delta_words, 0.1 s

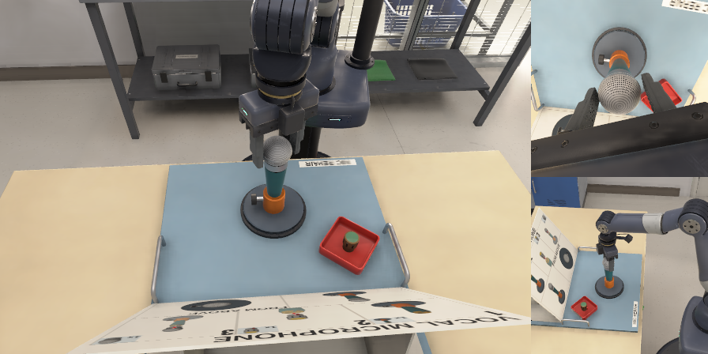R 27 429 433, 0 100 0, 87 0 49, 60. Camera 606, 1 75 66, 100 -2 0

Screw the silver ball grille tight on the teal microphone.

R right 0 ccw 24
